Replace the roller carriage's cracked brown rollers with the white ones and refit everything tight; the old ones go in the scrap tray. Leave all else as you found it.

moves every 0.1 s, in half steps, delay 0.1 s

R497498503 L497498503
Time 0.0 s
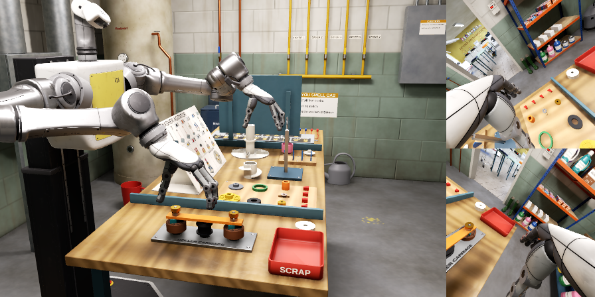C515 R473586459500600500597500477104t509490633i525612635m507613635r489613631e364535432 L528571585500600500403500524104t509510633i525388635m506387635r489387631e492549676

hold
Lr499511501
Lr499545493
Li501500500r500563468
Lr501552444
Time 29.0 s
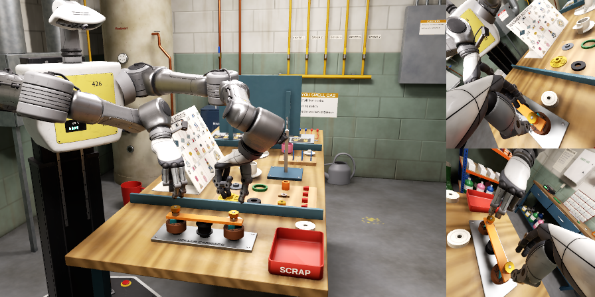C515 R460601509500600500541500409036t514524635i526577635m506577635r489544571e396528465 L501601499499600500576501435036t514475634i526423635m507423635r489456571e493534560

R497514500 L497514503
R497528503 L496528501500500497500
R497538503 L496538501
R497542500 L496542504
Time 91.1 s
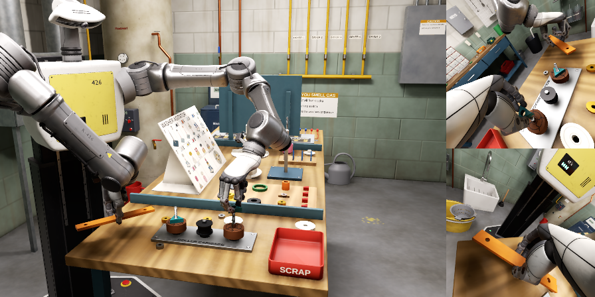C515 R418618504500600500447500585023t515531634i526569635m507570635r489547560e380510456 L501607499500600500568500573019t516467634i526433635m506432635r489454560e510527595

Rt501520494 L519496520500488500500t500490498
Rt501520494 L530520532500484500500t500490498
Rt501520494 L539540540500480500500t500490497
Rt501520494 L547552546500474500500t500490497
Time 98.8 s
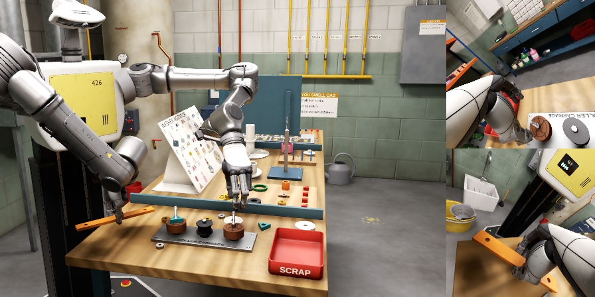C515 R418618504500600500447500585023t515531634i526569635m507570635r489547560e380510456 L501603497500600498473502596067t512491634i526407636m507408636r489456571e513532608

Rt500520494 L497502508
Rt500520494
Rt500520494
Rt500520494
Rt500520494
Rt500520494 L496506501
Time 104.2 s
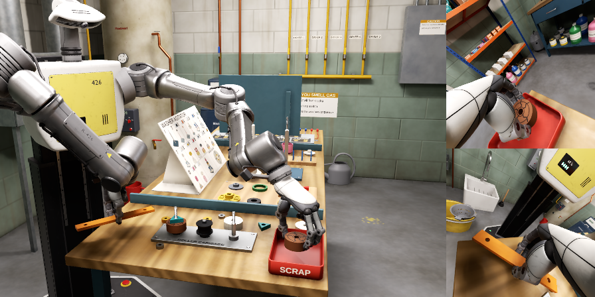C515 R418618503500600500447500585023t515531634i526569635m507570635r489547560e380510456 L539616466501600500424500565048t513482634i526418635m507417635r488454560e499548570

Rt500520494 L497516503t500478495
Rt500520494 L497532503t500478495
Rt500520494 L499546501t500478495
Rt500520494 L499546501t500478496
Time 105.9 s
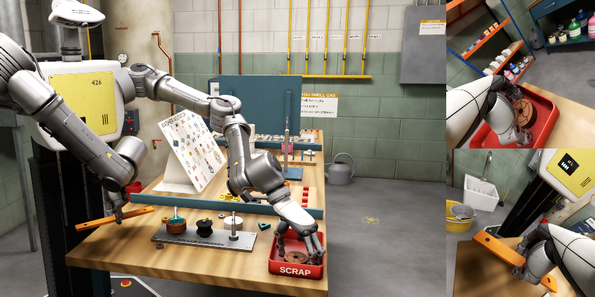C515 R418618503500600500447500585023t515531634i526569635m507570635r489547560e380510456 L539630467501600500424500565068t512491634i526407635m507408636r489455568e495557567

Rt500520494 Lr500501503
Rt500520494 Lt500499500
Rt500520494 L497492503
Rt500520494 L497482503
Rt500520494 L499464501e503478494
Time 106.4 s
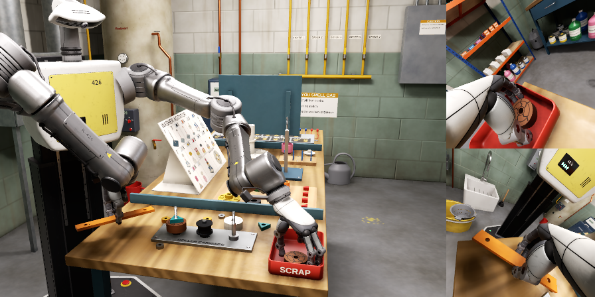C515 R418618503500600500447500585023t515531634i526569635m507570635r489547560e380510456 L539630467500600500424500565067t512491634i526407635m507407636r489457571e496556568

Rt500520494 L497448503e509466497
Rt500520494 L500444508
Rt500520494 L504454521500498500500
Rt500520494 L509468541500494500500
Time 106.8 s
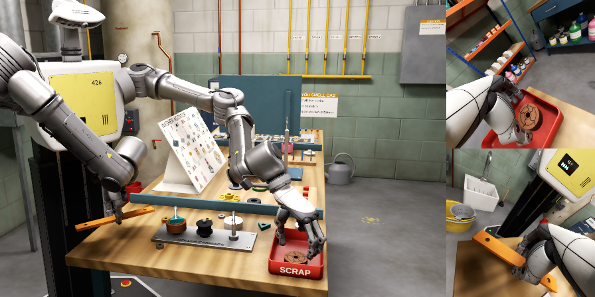C515 R418618503500600500447500585023t515531634i526569635m507570635r489547560e380510456 L539621467501600500424501565067t512491634i526407635m507407636r489457571e499550570

Rt500520494 L517482564501492501500
Rt500520494 L527490585501490501500
Rt500520494 L531490598500488500500e534488578
Rt500520494 L530490604499486501500e531484587
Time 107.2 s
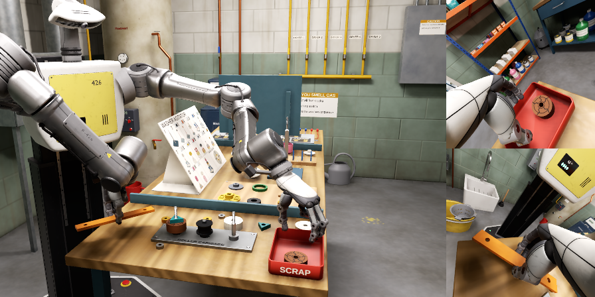C515 R418618503500600500447500585023t515531634i526569635m507570635r489547560e380510456 L543617479501600500420501561067t512491634i526407635m506407636r489457571e505547582

Rt500520494 L530490604500486503500e525486581
Rt500520494 L531492598501488501500e518488577
Rt500520494 L527492588501490501500
Rt500520494 L520498570501492501500
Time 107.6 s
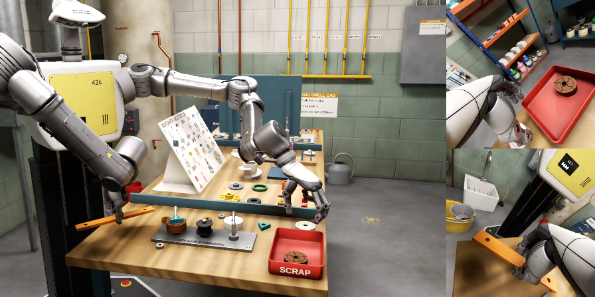C515 R418618504500600500447500585023t515531634i526569635m507570635r489547560e380510456 L550615500501600499415501553067t512491634i526407635m506407636r489457571e511543601

Rt500520494 L512512547501494501500
Rt500520494 L508522526
Rt500520494 L501526510501498499500
Rt500520494 L497518503
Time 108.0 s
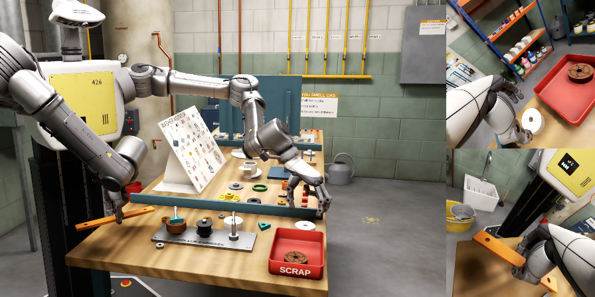C515 R418618504500600500447500585023t515531634i526569635m507570635r489547560e380510456 L553617511500600500413500549067t512491634i526407635m506407636r489457571e512543609

Rt500520494
Rt500520494
Rt500520494
Rt500520494 L497498500
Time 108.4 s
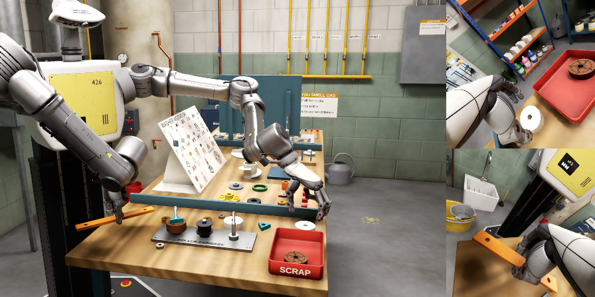C515 R418618504500600500447500585023t515531634i526569635m507570635r489547560e380510456 L553620512500600500412500548067t512491634i526407635m506407636r489457571e512545609

Rt500520494
Rt500520494
Rt500520494
Rt500520494
Rt500520494
Rt499520494
Rt499520494 L499496499
Rt499520494
Rt499520494
Rt499520494
Rt499520494
Rt499520494 L497498500
Rt499520494 L496504501
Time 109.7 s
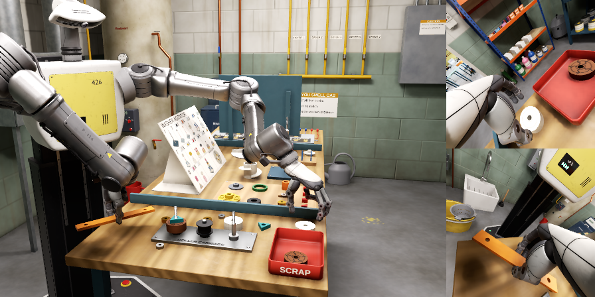C515 R418618504500600500447500585023t515531634i526569635m507570635r489547560e380510456 L553620511500600500412500548067t512491634i526407635m506407636r489457571e512545609

Rt499520494 L497512503
Rt499520494 L497524503
Rt499520494 L499534501t500497500i500502500m500502500
Rt499520494 L497538500t501494501i500505500m500505500e495522486
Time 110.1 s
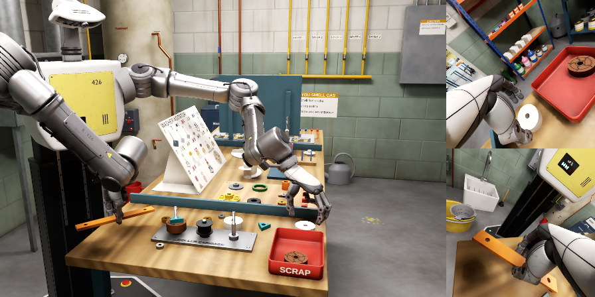C515 R418618504500600500447500585023t515531634i526569635m507570635r489547560e380510456 L553624512500600500412500548067t512491634i526407635m506407636r489457571e512547609

Rt499520494 L497534500t501491501i500509500m500509500
Rt499520494 L497524500t502490500i500510500m500510500
Rt499520494 L497516503t500500499i499501500m500501500
Rt499520494 Lt500493499i499503500m500503499r500500498
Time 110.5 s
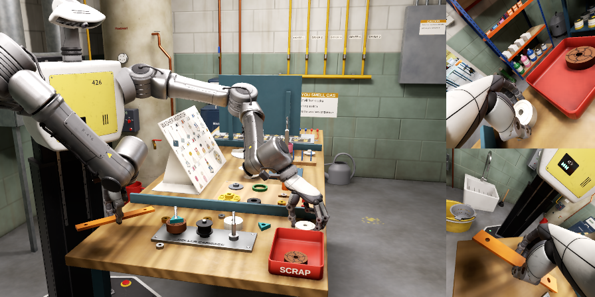C515 R418618504500600500447500585023t515531634i526569635m507570635r489547560e380510456 L553631511500600500412500548051t513483634i526416635m506416636r489457571e511551607

Rt499520494 Lt501484498i499506499m500506498r500500497
Rt499520494 Lt501479496i499510498m500510497r500500497
Rt499520494 Lt501481497r500500497
Rt499519494 Lt501479496i499513498m500512497r500500497
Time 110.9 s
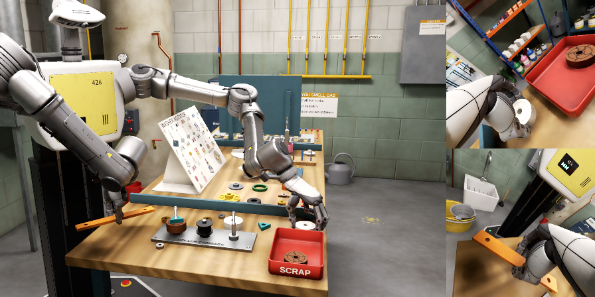C515 R418618504500600500447500585023t515531634i526569635m507570635r489547560e380510456 L553631512500600500412500548048t513481634i526416635m507416635r489457568e511552607

Rt499519494 Lt501479496r500500497
Rt499520494 Lt501479496r500500497
Rt499520494 Lt501479496i499512499r500499497
Rt499520494 L497496500t501479496r500499497
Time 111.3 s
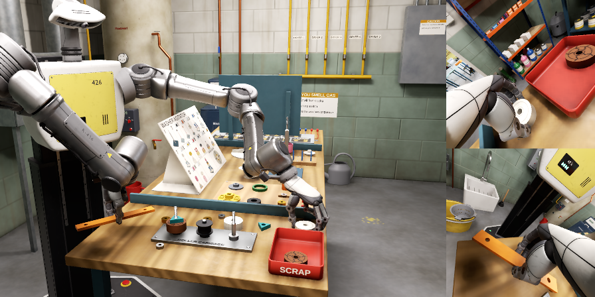C515 R418618504500600500447500585023t515531634i526569635m507570635r489547560e380510456 L553631512500600500412500548048t513481634i526417635m507417635r489456564e511552607

Rt499520494 L497488500t501479496r500499497
Rt499520494 L494478500500502500500t501479496r500499498
Rt499520494 L490460498500504500500t501478496
Rt499520494 L480448494500508500500t501478496r500498499
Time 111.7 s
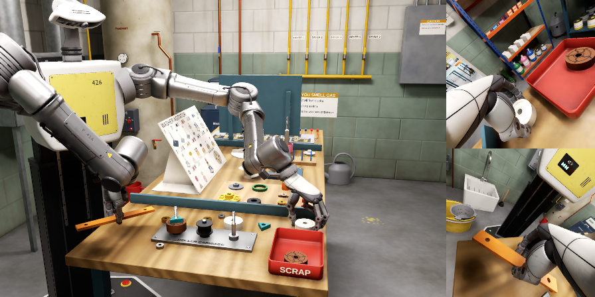C515 R418618504499600500447500585023t515531634i526569635m507570635r489547560e380510456 L553629511500600500413500549048t513481634i526417636m507417635r489455561e511551608

Rt499520494 L462448489500516500500t501478496
Rt499520494 L444454482500526500500t501479496i498509499e504470504
Rt499520494 L431458477500532500500t501479496e504470499
Rt499520494 L423462474500536500500t501479495i498509498
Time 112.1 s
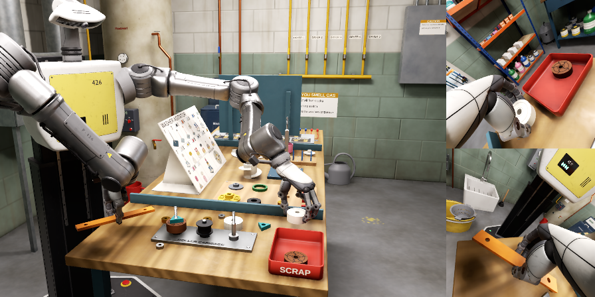C515 R418618504499600500447500585023t515531634i526569635m507570635r489547560e380510456 L545619509501600500421501561047t513481634i526418636m507417635r489453560e512545610

Rt499520494 L420464474501536501500t501479496
Rt499520494 L420464474500536503500t501479496
Rt499520494 L420462474500538503500t501479496m500511498
Rt499520494 L420464474500538500500t501479496
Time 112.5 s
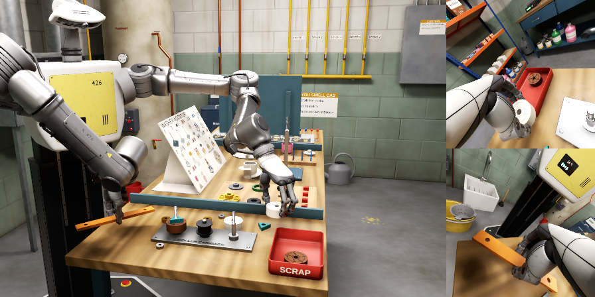C515 R418618504500600500447500585023t515531634i526569635m507570635r489547560e380510456 L528612503500600500439500579047t513481634i526418635m506417635r489453560e513540611

Rt499520494 L421464473500536500500t500479496e499472482
Rt499520494 L424464476501536501500t500479496
Rt499520494 L433468479501532501500t500479496
Rt499520494 L444472482499526501500t500479496
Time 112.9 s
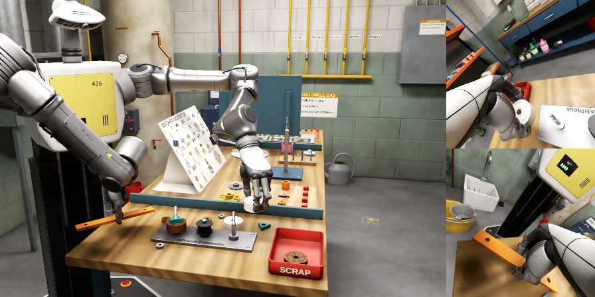C515 R418618504499600500447500585023t515531634i526569635m507570635r489547560e379510456 L513605498501600500462500593047t513481634i526418635m506417635r489453560e513534609

Rt499520494 L459482486499518501500t500479496
Rt499520494 L476486492500512500500t500479496
Rt499520494 L486492497t500479496
Rt499520494 Lt500479495
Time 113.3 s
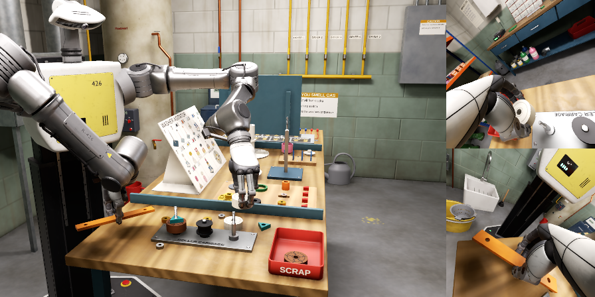C515 R418618504500600500447500585023t515531634i526569635m507570635r489547560e379510456 L506601495501600500474500597047t513481634i526418635m506417635r489453560e513531606

Rt499520494 Lt500479495
Rt499520494 Lt500479496
Rt499520494 L499498501t500479496
Rt499519494 Lt500479496
Rt499519494 Lt500479496
Rt499520494 Lt500479496
Rt499520494 L496498501t500479496
Rt499520494 L490502507t499479496
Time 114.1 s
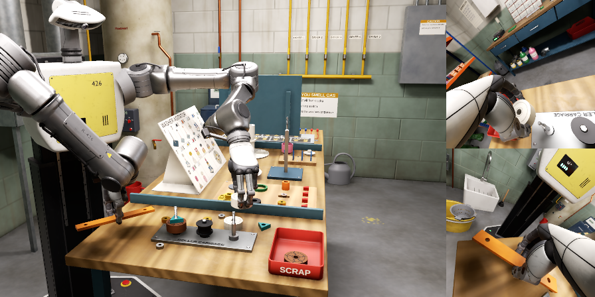C515 R418618504500600500447500585023t515531634i526569635m507570635r489547560e379510456 L505601495500600500474500597047t513481634i526418635m506417635r489453560e513531606

Rt499519494 L483508511t499479496
Rt499519494 L477516517t499479496
Rt499520494 L473520518t499479496
Rt499520494 L480524514t499479496
